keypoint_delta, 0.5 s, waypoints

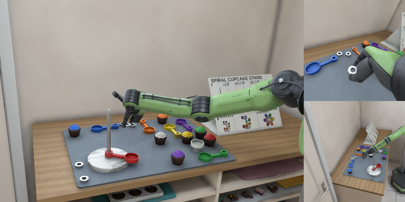R -83 580 1299, -35 91 23, 55 0 84, 16, tips 15 23 124, 15 65 126, 7 44 66, -10 41 59. Base. Camera 671, 2 34 94, 100 -5 0

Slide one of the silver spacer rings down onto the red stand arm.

R466354416499499470466500451t500508498i501493498m500501499r500501499 B500500500
